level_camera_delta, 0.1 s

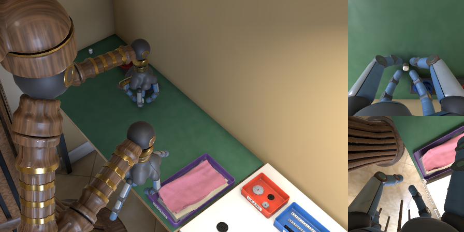R -73 1323 848, -3 100 4, 83 5 -55, 28, tips 0 -24 179, 146 0 157, 0 24 179, -146 0 158. L -99 1495 1405, 0 100 0, -100 0 8, 36, tips 0 28 178, 27 0 179, 0 -27 179, -28 0 179. Base. Camera 2297, 2 75 66, 100 -3 0

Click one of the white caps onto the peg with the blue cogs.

R500500500t500500500i500500500m500500500r500500500 L500502500500500500499t500500500i500500500m500500500r500500500 B500500500
